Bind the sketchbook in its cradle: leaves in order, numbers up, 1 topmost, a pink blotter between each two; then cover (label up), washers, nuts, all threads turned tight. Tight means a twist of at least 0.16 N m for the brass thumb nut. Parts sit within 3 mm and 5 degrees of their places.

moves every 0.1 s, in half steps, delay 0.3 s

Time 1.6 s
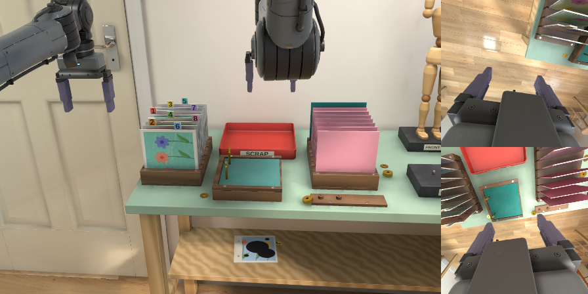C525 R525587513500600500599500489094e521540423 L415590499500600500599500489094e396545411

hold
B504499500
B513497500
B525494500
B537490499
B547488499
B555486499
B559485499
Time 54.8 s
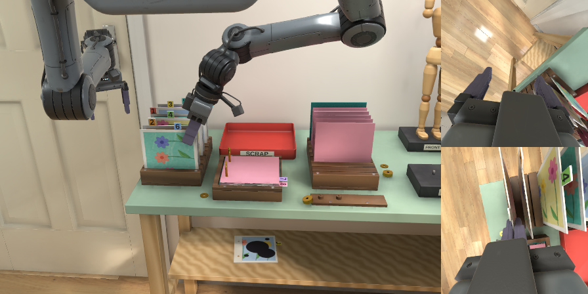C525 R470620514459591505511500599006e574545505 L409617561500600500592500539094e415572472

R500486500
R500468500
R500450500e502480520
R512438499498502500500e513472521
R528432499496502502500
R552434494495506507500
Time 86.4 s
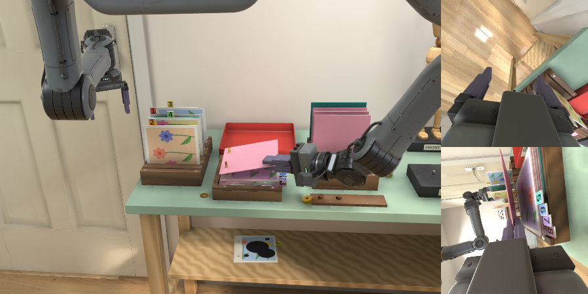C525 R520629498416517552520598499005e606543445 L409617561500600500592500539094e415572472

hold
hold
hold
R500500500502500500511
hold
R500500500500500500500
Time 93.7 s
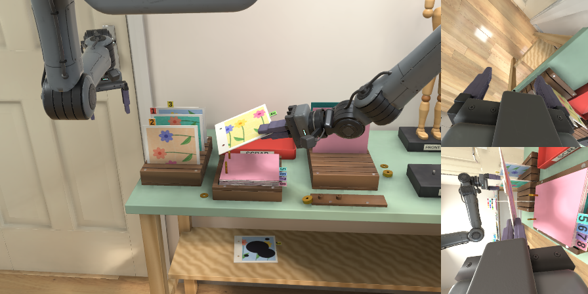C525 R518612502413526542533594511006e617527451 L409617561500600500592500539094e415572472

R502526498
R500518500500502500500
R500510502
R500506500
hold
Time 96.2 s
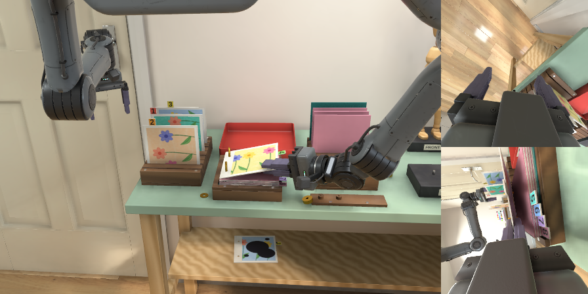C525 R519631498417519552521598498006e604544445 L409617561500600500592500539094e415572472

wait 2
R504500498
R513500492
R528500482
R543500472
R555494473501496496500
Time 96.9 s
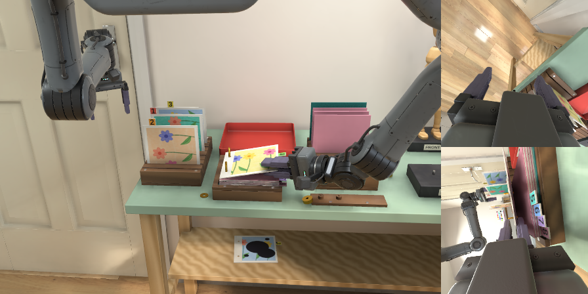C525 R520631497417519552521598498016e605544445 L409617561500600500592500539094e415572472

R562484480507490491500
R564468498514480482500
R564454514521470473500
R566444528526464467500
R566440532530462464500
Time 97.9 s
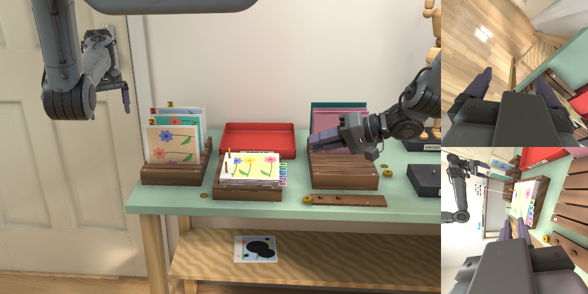C525 R550615498412539528547581535016e623512450 L409617561500600500592500539094e415572472

R570444544528460462500
R570452546528458462500
R568468548528458462500
R567494552528458464500
R565524552528456462500
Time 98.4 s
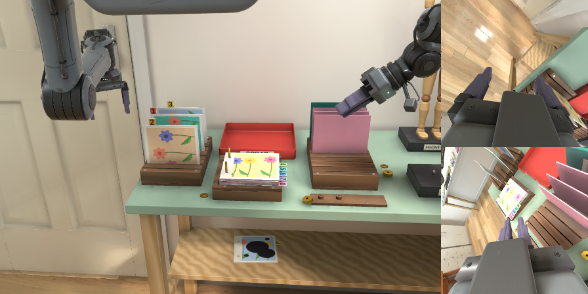C525 R569599509423564511550548572016e626496449 L409617561500600500592500539094e415572472

R559546551526458465500
R550558548522462467500e492528549
R533560538517472474500
R511558527512484484500
R493558511505492491500
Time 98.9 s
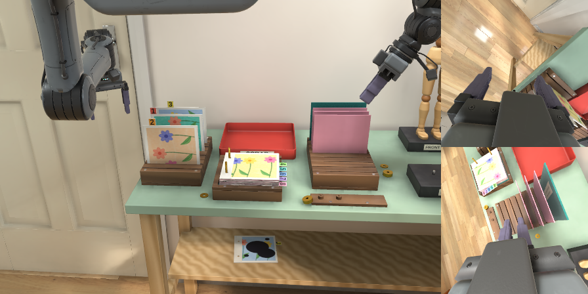C525 R587600523447585504525512596016e626499457 L409617561500600500592500539094e415572472

R480554504
R480542502
R488528501
R494516501
hold
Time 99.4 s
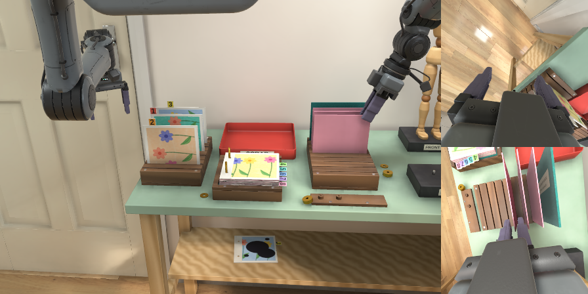C525 R590615529459591504511500599016e623507466 L409617561500600500592500539094e415572472

hold
hold
R500500500500500500484
hold
hold
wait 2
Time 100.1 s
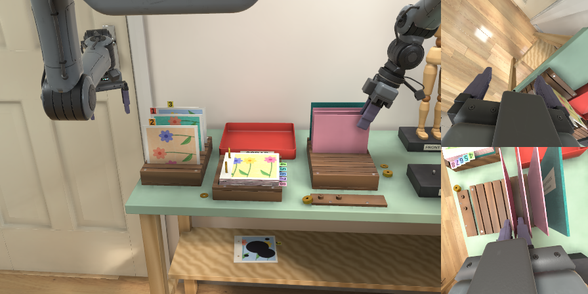C525 R588620529459591505511500599016e622509468 L409617561500600500592500539094e415572472

hold
R500494500
R500486500
R500470500
R500450500
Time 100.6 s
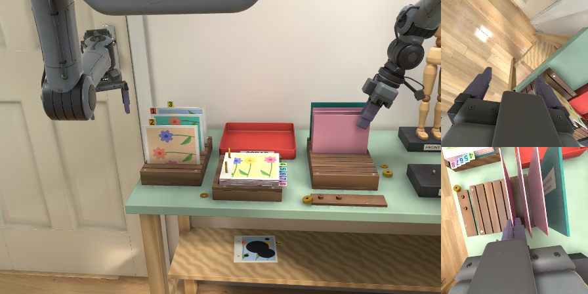C525 R588620529459591504511500599005e622509468 L409617561500600500592500539094e415572472

R494442497499504504500
R481446490493510511500
R461460481486520520500
R442480471477530529500
R429494463474536533500
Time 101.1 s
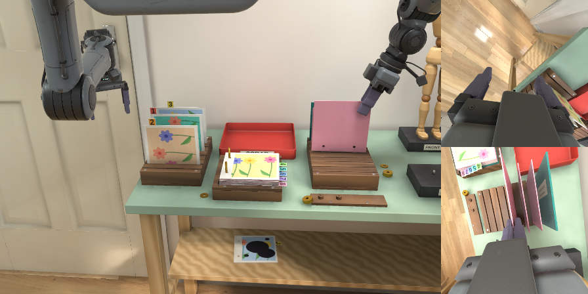C525 R587608529457590505514501599005e624505464 L409617561500600500592500539094e415572472

R423500461472540536500
R423506461470542538500
R423510461471542540500
R421512462471542540500
R423514463470542538500
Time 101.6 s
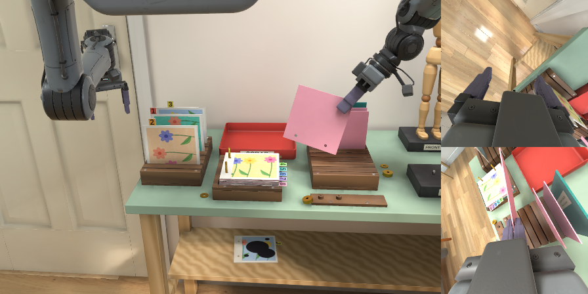C525 R569604520434575503539530587005e625504459 L409617561500600500592500539094e415572472

R423514465470542538500
R423516465472542538500
R425518465472542538500
R427520467470540538500
R430522468470540538500
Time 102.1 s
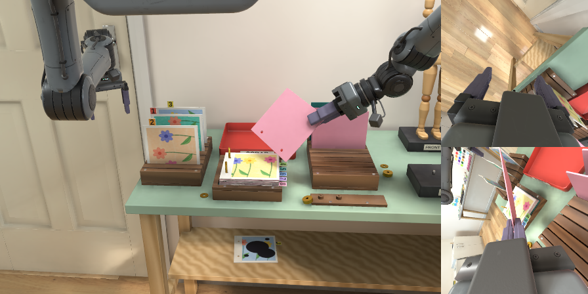C525 R548608510415550516550568554005e624509455 L409617561500600500592500539094e415572472

R430522470470542538500e471564479
R436524472472540536500
R445528477476534531500
R459530481483526522500
R477528491490516513500
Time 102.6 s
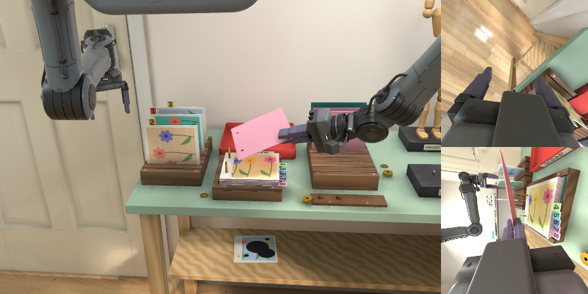C525 R528613501412525540533593514005e619523449 L409617561500600500592500539094e415572472

R490526497
R498520500498502502500
R500514500
R500508500
hold
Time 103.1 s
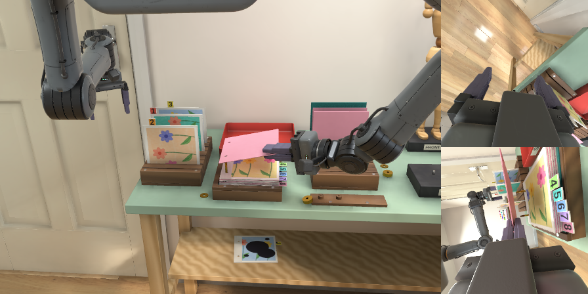C525 R520621498416518552519598498005e610537444 L409617561500600500592500539094e415572472

hold
hold
hold
R500504498
R500510498
R500514498
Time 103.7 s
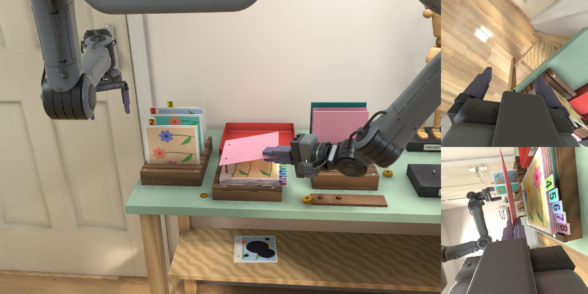C525 R520622498416517552519598498005e609539444 L409617561500600500592500539094e415572472

R498518500
R500522500
R500522500
R500524500
R500524500500500498500
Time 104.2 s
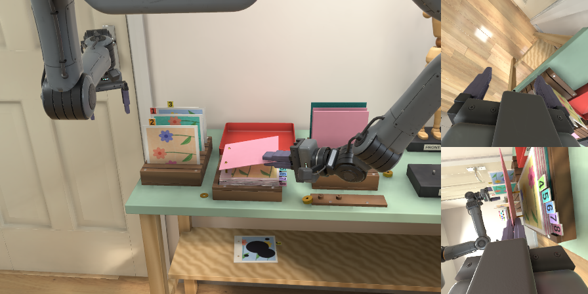C525 R520626497416517552519598498005e607541443 L409617561500600500592500539094e415572472

R500514500
hold
hold
hold
hold
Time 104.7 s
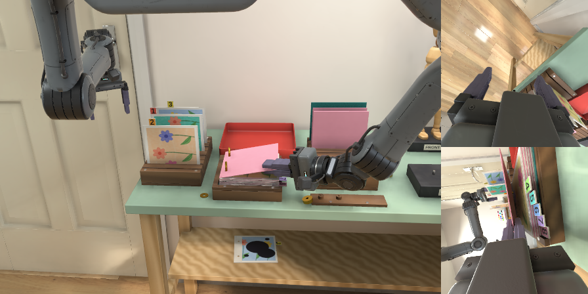C525 R520631497416518552520598498005e604544444 L409617561500600500592500539094e415572472

R500500500500500500511
hold
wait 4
R506500497
R513500492
R526500483
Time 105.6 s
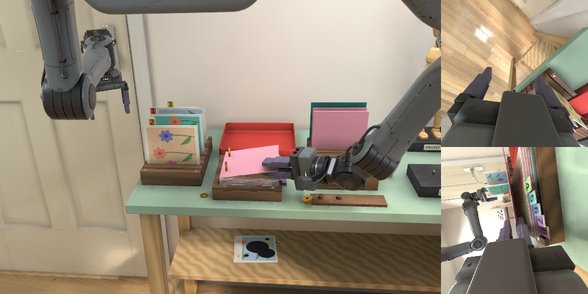C525 R520631497416518552520598498016e604544444 L409617561500600500592500539094e415572472

R543500474
R547490472504496498500
R540476479507490493500
R520454498512480484500
R496432517519470475500
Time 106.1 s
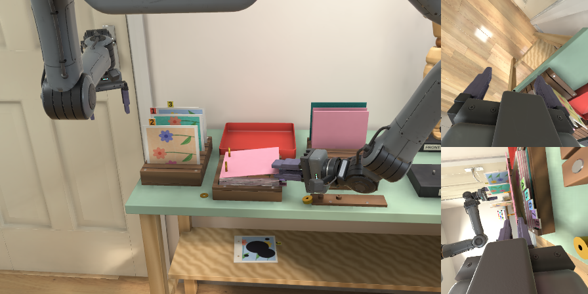C525 R527631493416518552520598498016e606542442 L409617561500600500592500539094e415572472

R479418529525462471500
R470418534526458469500
R461430543528458468500
R452450554528460466500
R444470567528460466500e498502563
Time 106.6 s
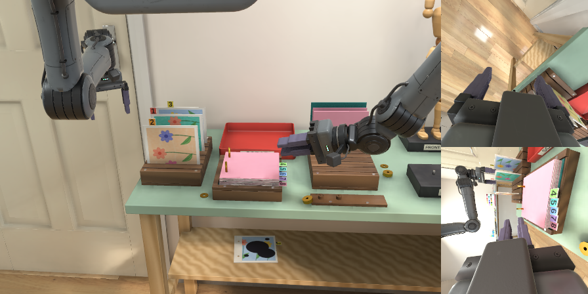C525 R528615496410529533537590521016e617525448 L409617562500600500592500539094e415572472

R439482576528460464500
R438488582530462464500
R437490580530462464500
R437494580528462464500
R438496582528462464500
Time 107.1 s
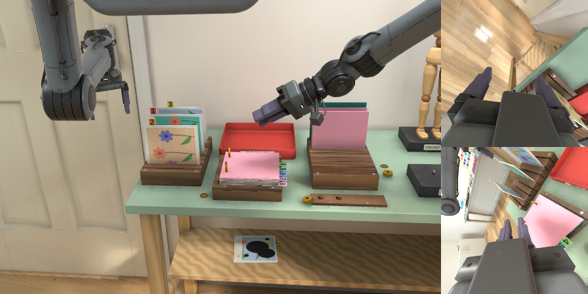C525 R514604513415552511548565559016e619521463 L409617561500600500592500539094e415572472

R440498584530462464500e427508624
R440500582530462464500e417496625
R440500582528464464500
R442502582528464466500
R447508573525468471500
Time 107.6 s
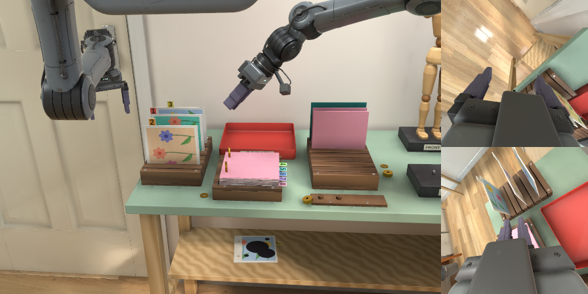C525 R497603536435576501536529589016e604527493 L409617561500600500592500539094e415572472

R452520554517476478500
R462534533512486484500
R470546516
R474552505
R478552501
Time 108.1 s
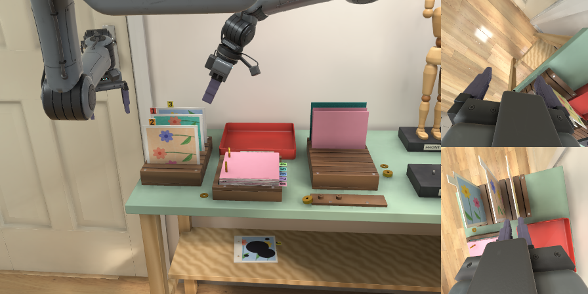C525 R482606555457590504512502599016e578524519 L409617562500600500592500539094e415572472

R480542502
R488528501
R494514501
hold
hold
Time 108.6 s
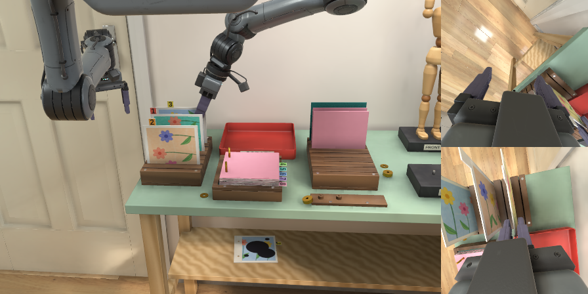C525 R476619556458591505511500599016e567530521 L409617561500600500592500539094e415572472

R500500500
Re499492504
hold
hold
hold
R500500500500500500484
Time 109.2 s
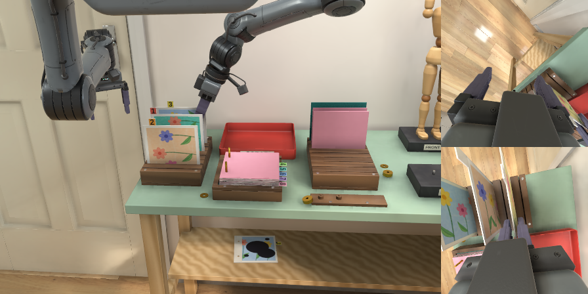C525 R475620556458591505512500599016e566530521 L409617561500600500592500539094e415572472

R500500500
hold
hold
hold
hold
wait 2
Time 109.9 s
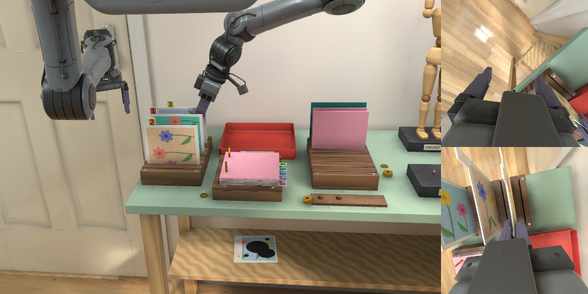C525 R475620556458591505512500599007e566530521 L409617561500600500592500539094e415572472

R500494500
R500486500
R500470500
R500452500
R510438499
R526434497498500500500
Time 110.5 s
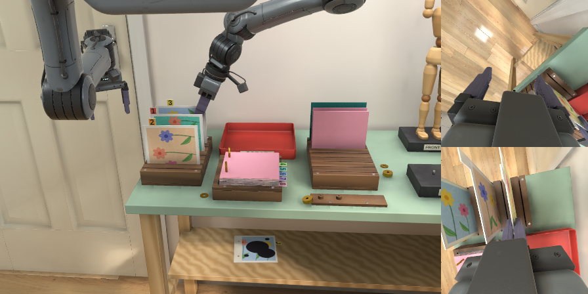C525 R475618556459591505512500599006e567529521 L409617561500600500592500539094e415572472

R550436494496502502500
R575442489497506504500
R592448480493510509500
R599458473488514516500e605474439
R597468468484522520500
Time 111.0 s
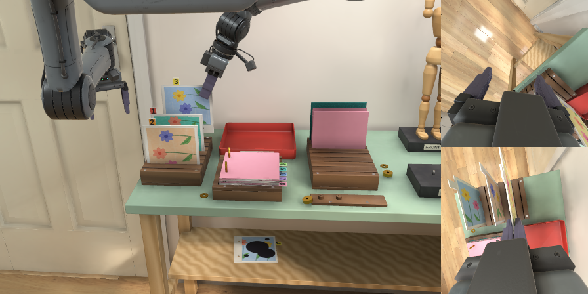C525 R483601555457590505513501599006e575523521 L409617562500600500592500539094e415572472

R588476461481530525500
R574490450478534531500
R559502440474536535500
R546510436472538536500
R538516433472540536500
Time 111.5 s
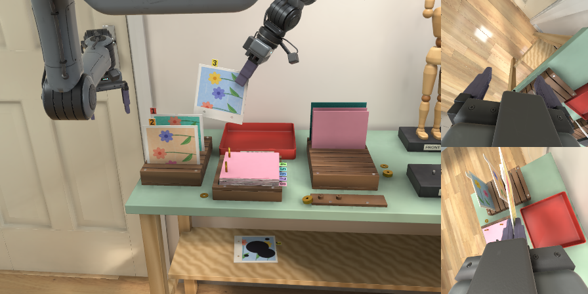C525 R509592546443582504532518593006e603517503 L409617562500600500592500539094e415572472

R532520432472540538500
R528524430472540538500
R520528433472542536500
R508534436472542536500
R499540440472540538500
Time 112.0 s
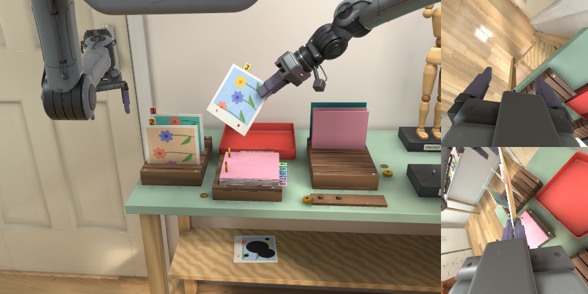C525 R520595528421560510550554568006e618517473 L409617561500600500592500539094e415572472

R493544440472540538500
R491546441470540538500e486538466
R491548441470540538500e478548466
R491546447474538535500
R494544452477534529500
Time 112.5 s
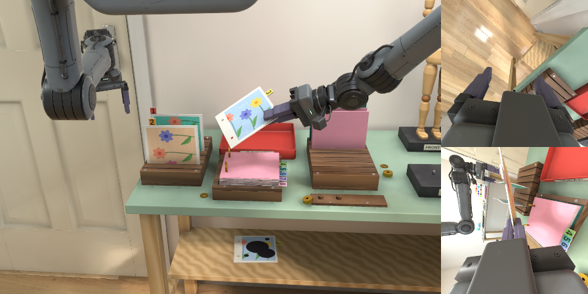C525 R521606511412535531544585529006e620520456 L409617561500600500592500539094e415572472

R496540466483526522500
R498538482492514513500
R499530494497506504500
R500520500
R500514500
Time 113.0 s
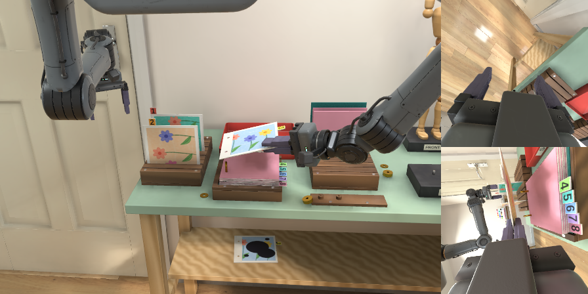C525 R519618498416520551522597499006e613533446 L409617561500600500592500539094e415572472

hold
R500502500
hold
hold
hold
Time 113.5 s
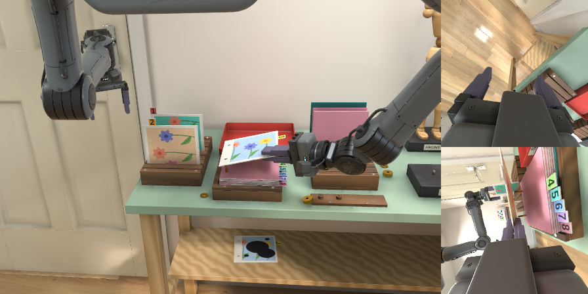C525 R519622497417520552522598498006e610538445 L409617561500600500592500539094e415572472

R498504502
R498510502
R500514500
R500518498
R500520500
R500520500
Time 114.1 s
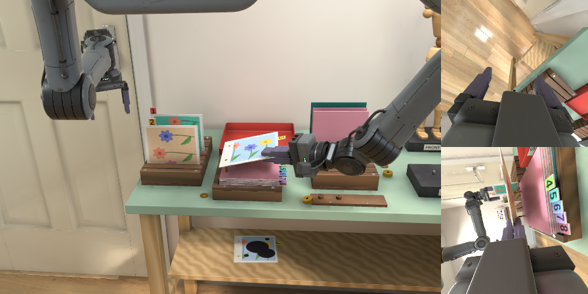C525 R519623498417520552522598498006e609539445 L409617561500600500592500539094e415572472

R500522500
R500520500
R500512500
hold
hold
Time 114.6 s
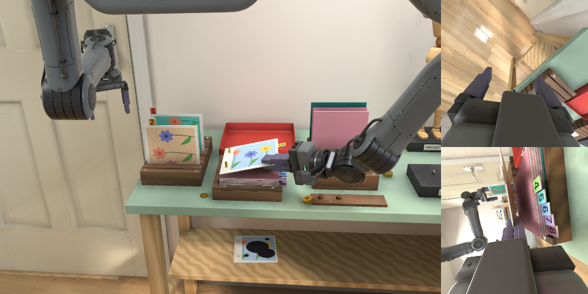C525 R519629498417520552522598498006e606542445 L409617561500600500592500539094e415572472

R500500500500500500510
hold
hold
hold
R500500498
R505500495
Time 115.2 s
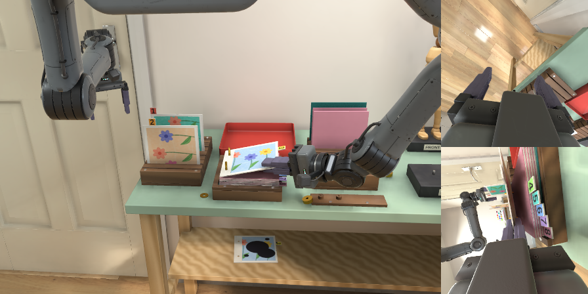C525 R519630498417519552521598498008e605543445 L409617561500600500592500539094e415572472

R517500490
R534500480
R547498474
R556492477503496496500
R559484485507490489500e534460512
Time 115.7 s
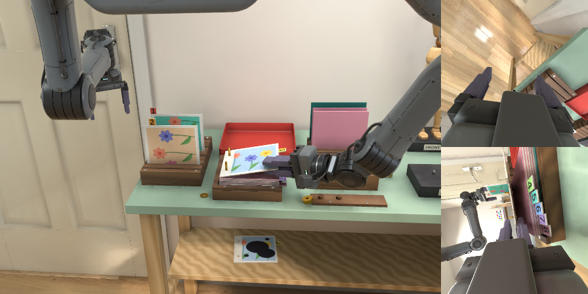C525 R521630497417519552521598498016e606543444 L409617561500600500592500539094e415572472

R559470505514478480500
R557458521519470473500
R558450531522464467500
R559446535524462465500
R559446539526460463500
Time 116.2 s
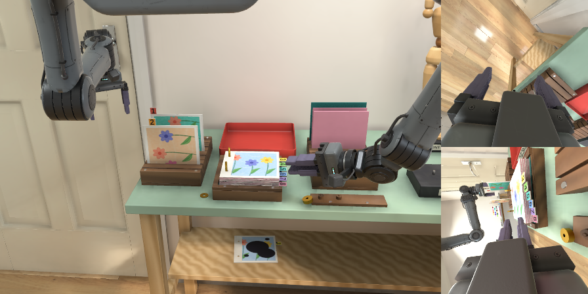C525 R535627492414524546529595505016e614532446 L409617561500600500592500539094e415572472

R559446539524460463500
R558448541524460463500
R558450543524460463500
R560452545524458463500
R560454547524458463500
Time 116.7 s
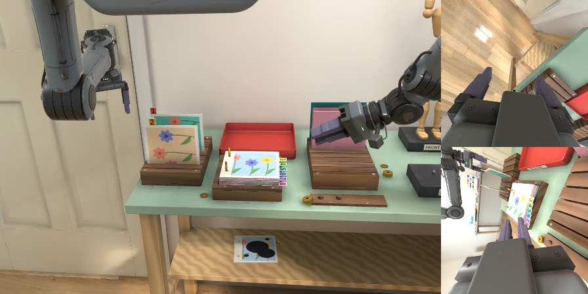C525 R552612502414546523551576540016e624508452 L409617561500600500592500539094e415572472

R561456549526460463500
R563464551524460463500
R563484553524458463500
R563506557524458463500
R565526556522458463500
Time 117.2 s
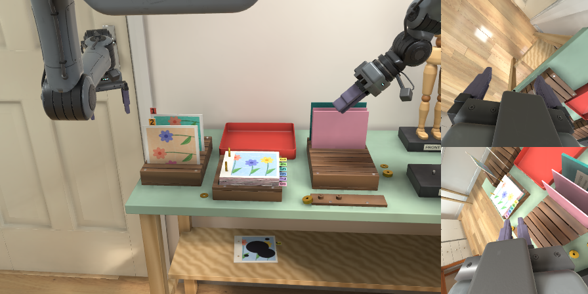C525 R568599514430571506551544574016e626498453 L409617561500600500592500539094e415572472

R565536556522460465500
R555544552520464469500
R539548541515472474500
R518552528510482483500
R500554516505492489500
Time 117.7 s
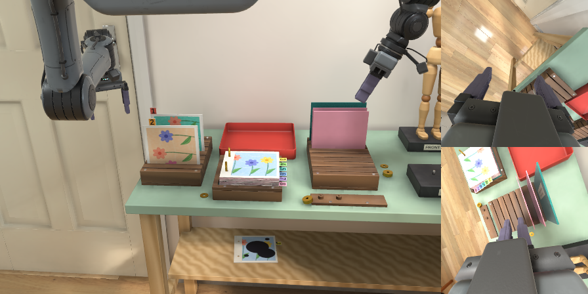C525 R587601529457590502526511596016e625502463 L409617561500600500592500539094e415572472

R491552505501498496500e491518521
R486546502
R490532501502500500500
R494522501
R498510500
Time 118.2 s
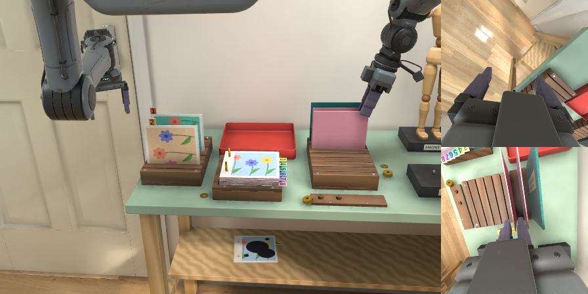C525 R591615536470595503511500599016e622508472 L409617561500600500592500539094e415572472

hold
hold
R500500500500500500484
hold
hold
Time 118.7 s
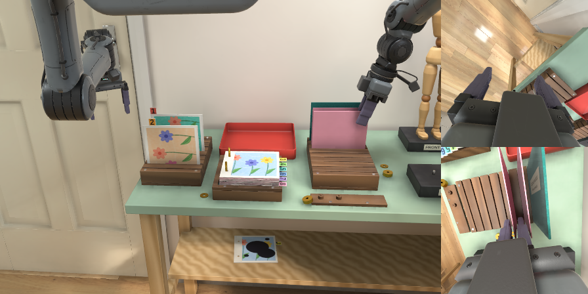C525 R590620536470595504511500599016e621511473 L409617561500600500592500539094e415572472

hold
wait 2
R500498500
R500490500
R500478500
R500460500
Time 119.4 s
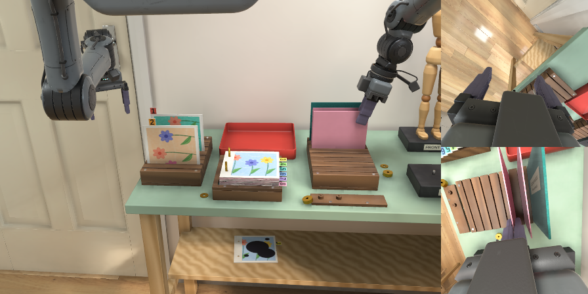C525 R589620536470595504511500599005e621511473 L409617561500600500592500539094e415572472

R498444498498502502500
R487442492495508507500
R471452481488514514500
R450470468481524525500
R433486460476534531500
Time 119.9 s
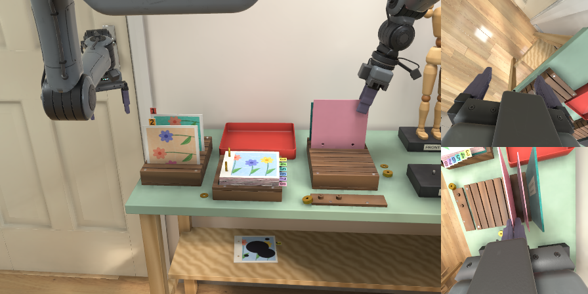C525 R589610536469595504513500599005e622507471 L409617561500600500592500539094e415572472

R423498451472540536500
R419502452470542538500
R419506452470542538500
R419510452470540538500
R420512454473540540500
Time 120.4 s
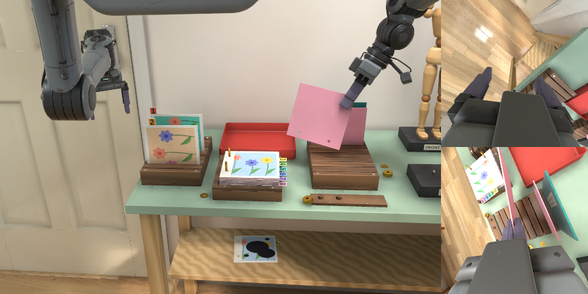C525 R572604525445584497537527589005e623506466 L409617561500600500592500539094e415572472

R420514456472542538500
R422516455470542538500
R424518457470542538500
R424518459470542538500
R425520461472542538500e486542482
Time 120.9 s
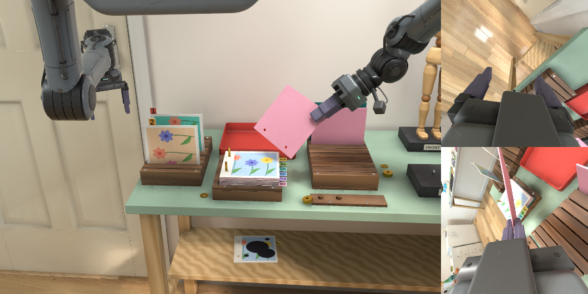C525 R550607513419559504550564558005e623510459 L409617561500600500592500539094e415572472

R427522463472542538500
R429524464472540538500
R438528467474536533500
R448530472477532527500
R466530482486522518500
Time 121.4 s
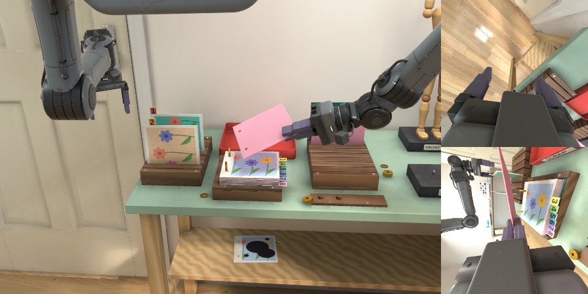C525 R530613502408531526536592518005e620520453 L409617562500600500592500539094e415572472

R483530492493512509500
R494526499
R500518500
R502510500
R500504500
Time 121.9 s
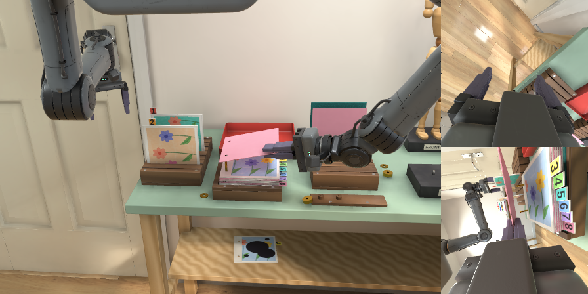C525 R520621497411519541520598498005e612535446 L409617561500600500592500539094e415572472

hold
hold
hold
R500504498500500502500
R500510498
R498516500
